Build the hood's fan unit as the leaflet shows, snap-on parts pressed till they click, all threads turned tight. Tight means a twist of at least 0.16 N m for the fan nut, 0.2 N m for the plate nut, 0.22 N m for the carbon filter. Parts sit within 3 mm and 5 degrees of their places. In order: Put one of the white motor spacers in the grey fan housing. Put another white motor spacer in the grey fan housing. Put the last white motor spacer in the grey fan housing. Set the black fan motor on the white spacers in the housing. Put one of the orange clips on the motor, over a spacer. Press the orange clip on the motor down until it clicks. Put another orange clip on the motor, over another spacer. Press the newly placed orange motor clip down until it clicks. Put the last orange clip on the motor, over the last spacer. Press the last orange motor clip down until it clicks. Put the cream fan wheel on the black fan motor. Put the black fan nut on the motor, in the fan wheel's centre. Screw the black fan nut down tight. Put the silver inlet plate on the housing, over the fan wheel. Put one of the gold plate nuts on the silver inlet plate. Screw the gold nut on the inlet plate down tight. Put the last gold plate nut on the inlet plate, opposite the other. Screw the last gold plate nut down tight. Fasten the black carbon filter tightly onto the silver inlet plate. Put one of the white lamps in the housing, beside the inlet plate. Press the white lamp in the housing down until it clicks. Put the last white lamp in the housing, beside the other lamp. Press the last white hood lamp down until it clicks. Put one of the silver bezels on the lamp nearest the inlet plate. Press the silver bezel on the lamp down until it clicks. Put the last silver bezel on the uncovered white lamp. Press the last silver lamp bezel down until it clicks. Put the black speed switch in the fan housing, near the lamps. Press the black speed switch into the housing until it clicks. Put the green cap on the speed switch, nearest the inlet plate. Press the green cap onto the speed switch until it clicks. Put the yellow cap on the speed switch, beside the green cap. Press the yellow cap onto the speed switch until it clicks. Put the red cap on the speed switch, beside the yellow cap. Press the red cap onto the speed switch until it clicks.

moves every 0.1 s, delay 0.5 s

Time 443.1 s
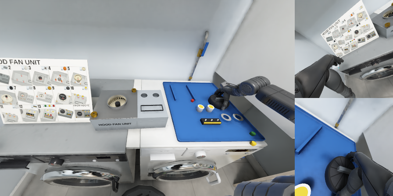C542 R621610363500600500523500597096t515476616i521616618m504618618r487616616l472614595e633561263 L378564256500600500525500403096t515512623i521394624m504394625r487393622l472396602e374562170 E480535

Rt500503502i500499500m500495503r500495501
R500500500m500495502r500495501l500497502
Rt500503501i500496502m500499500
Rt500513504i500490504m500497500
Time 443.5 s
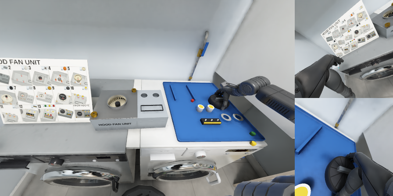C542 R621610363500600500523500597096t515480619i521612621m504612622r487610620l472608600e633561263 L378564256500600500525500403096t515512623i521394624m504394625r487393622l472396602e374562170 E480535

Rt500523505i500485505m500493501
Rt500529505i500482505m500491501
Rm500491501r500495501
Ri499481505m500490501
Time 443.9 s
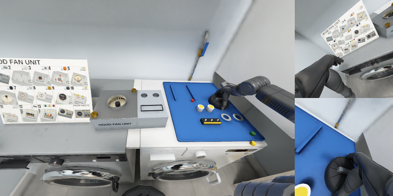C542 R621610363500600500523500597096t515482620i521611621m504609624r488604622l472602604e633561263 L378564256500600500525500403096t515512623i521394624m504394625r487393622l472396602e374562170 E480535

hold
hold
R499492501
R499483501
R495475501501497500500t498525503m501488502r501494501
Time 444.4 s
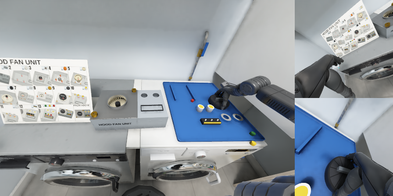C542 R621609363499600500523501597096t515485622i521611622m504609624r487604622l472602604e633561263 L378564256500600500525500403096t515512623i521394624m504394625r487393622l472396602e375562170 E480535

R490473499501494500500
R481477497501489500500t496524503i499479506e500503501
R474483496500486499500e500503501 Le500498498
R468489495500482500500e498502502
R465491495500480500500t496523503m501487502r501493502e499500502
